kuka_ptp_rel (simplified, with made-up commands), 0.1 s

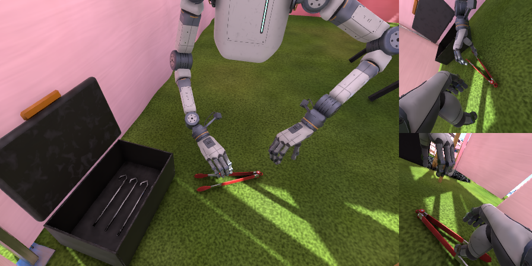R joints -3 17 -36 70 -68 19 84, 339 3 75, 17 42 -89, 69 60 41, 56, tips 15 11 124, 21 82 125, 4 83 125, -13 83 121, -28 85 110. L joints -2 68 -49 110 58 -17 -42, 298 208 158, 25 8 -97, -35 94 -1, 57, tips 15 -10 124, 21 -83 125, 4 -83 126, -12 -83 122, -28 -85 109. Torso joints 19. Camera 905 53 760, -72 -19 -67, -26 96 1

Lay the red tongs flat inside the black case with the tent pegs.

R: PTP_REL {A1 -0.47, A2 0.05, A3 -3.63, A4 2.17, A5 -1.19, A6 -8.15, A7 3.12}
R: GRIP(58.1)
L: GRIP(57.3)
